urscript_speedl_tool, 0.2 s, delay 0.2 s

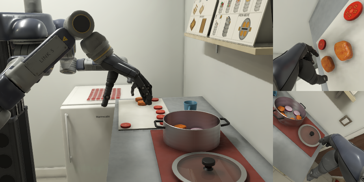R -35 219 739, 0 100 0, 98 0 22, 96, tips 15 -12 123, 21 106 124, 4 106 125, -13 107 122, -28 104 102. L 8 434 1614, -9 91 41, -98 0 -21, 43, tips 15 -7 125, 15 -86 125, 6 -44 74, -10 -40 66, -21 -39 59. Base. Camera 490, -1 25 97, 100 2 0

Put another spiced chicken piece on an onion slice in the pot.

speedl(in_tool([0.000, 0.000, 0.000, 0.00, 0.00, 0.00]), a=5) # right
rq_move(0) # right
set_thumb([0.000, 0.000, 0.000]) # right
set_index([0.000, 0.000, 0.000]) # right
set_middle([0.000, 0.000, 0.000]) # right
set_ring([0.000, 0.000, 0.000]) # right
set_little([0.000, 0.000, 0.000]) # right
speedl(in_tool([0.019, -0.002, 0.042, 0.00, 0.00, 0.00]), a=5) # left
rq_move(165) # left
set_thumb([0.000, -0.011, 0.000]) # left
set_index([0.000, 0.019, 0.000]) # left
set_middle([0.000, 0.000, 0.000]) # left
set_ring([0.000, 0.000, 0.000]) # left
set_little([0.000, 0.000, 0.000]) # left
set_base([0.000, 0.000, 0.00])
